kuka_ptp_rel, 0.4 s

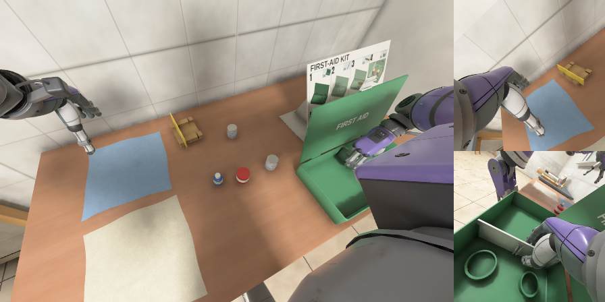R joints 53 82 -77 46 144 -88 -140, 213 -574 33, -11 6 -99, 5 100 5, 20, tips 15 29 124, 24 65 125, 6 64 125, -10 39 67. L joints 95 50 -66 122 54 -87 60, 498 139 263, 1 0 -100, -100 9 -1, 96, tips 15 12 123, 21 -106 124, 4 -106 125, -13 -107 122. Torso joints 468. Base. Head -25 55. Camera 134 -30 545, 52 -24 -82, -42 -91 0

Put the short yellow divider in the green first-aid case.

R: PTP_REL {A1 1.77, A2 10.48, A3 3.15, A4 14.27, A5 -0.73, A6 0.25, A7 7.18}
R: GRIP(23.5)
R: SET_thumb({thumb_x 0.0, thumb_y -3.1, thumb_z 0.0})
R: SET_index({index_x 0.0, index_y 2.9, index_z 0.0})
R: SET_middle({middle_x 0.0, middle_y 2.9, middle_z 0.0})
R: SET_ring({ring_x 0.0, ring_y -0.1, ring_z -4.3})
L: PTP_REL {A1 -0.04, A2 0.05, A3 0.00, A4 0.01, A5 0.00, A6 0.06, A7 -0.02}
